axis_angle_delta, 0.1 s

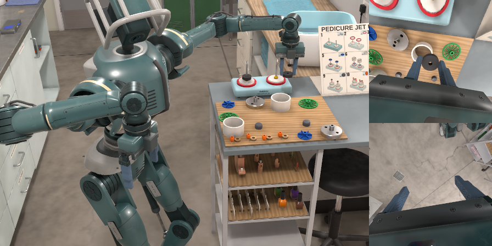R 299 -376 291, 0 0 -100, 0 100 0, 110. L 394 571 156, 0 0 -100, 90 43 0, 39. Base. Camera 873 -1181 1040, -41 74 -53, 89 46 -4

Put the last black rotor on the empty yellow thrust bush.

right position: 0.0 0.0 0.0
left position: -3.0 4.1 1.8; gripper: 3.4
base: 0.0 0.0 0.0
